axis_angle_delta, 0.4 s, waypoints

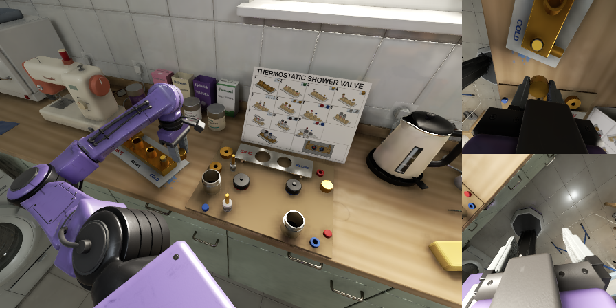R 353 -235 268, 0 0 -100, 0 -100 0, 94. L 310 536 103, 0 -1 -100, 92 39 0, 37. Base. Head 47 46. Camera 105 60 604, 47 51 -72, 74 -68 0

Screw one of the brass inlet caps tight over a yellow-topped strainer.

right position: 0.0 0.0 0.0
left position: -6.5 15.6 0.1; rotation: 0.02 0.01 1.00 29.4; gripper: 2.6
base: 0.0 0.0 0.0
